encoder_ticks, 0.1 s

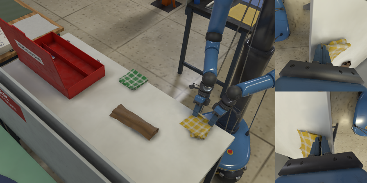R joints -30 -8 94 -9 -65 -59, 427 -49 23, 38 6 -92, -92 -1 -38, 10. L joints -27 -10 96 -3 -62 -64, 425 54 27, 38 -14 -91, 92 0 39, 4. Torso joints 828. Base. Camera 1457 400 1305, -52 -46 -72, -68 74 3
1704,1960,3114,1948,1312,1381,10,1746,1938,3139,2017,1341,1318,4,828,0,0,2048

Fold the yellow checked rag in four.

1704,1961,3113,1948,1312,1380,26,1747,1938,3138,2017,1342,1317,20,828,0,0,2048
